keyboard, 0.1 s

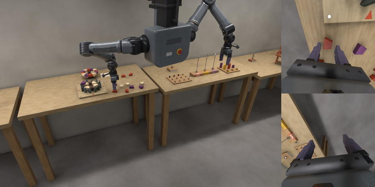R 733 674 1656, 0 100 0, 20 0 -98, 94. L -252 872 1570, 0 100 0, -13 0 99, 46. Base. Camera 1782, -1 51 86, 100 2 0

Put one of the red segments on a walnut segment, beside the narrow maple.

L> f1
